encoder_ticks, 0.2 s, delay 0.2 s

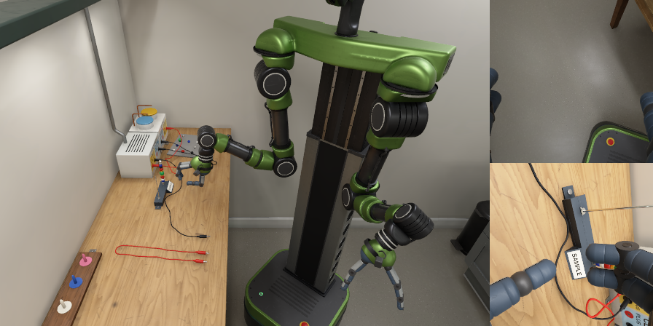R joints 45 -18 137 7 -114 12, 334 -458 103, 49 -50 -72, 36 -63 69, 24, tips 0 -21 129, 12 20 131, -12 20 131. L joints 43 -17 144 45 -113 70, 361 361 152, 47 25 -85, 22 -96 -16, 126, tips 0 75 145, 12 -74 147, -12 -74 147. Torso joints 665. Base. Camera 1005 406 961, -64 -51 -58, -64 77 3
2562,1848,3602,2131,752,2181,24,0,-21,129,12,20,131,-12,20,131,2542,1850,3689,2564,760,2841,126,0,75,145,12,-74,147,-12,-74,147,665,0,0,2048

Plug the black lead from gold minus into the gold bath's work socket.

2526,1862,3593,2444,752,2644,24,0,-21,129,12,20,130,-12,20,131,2542,1850,3689,2564,760,2841,126,0,75,145,12,-74,147,-12,-74,147,665,0,0,2048
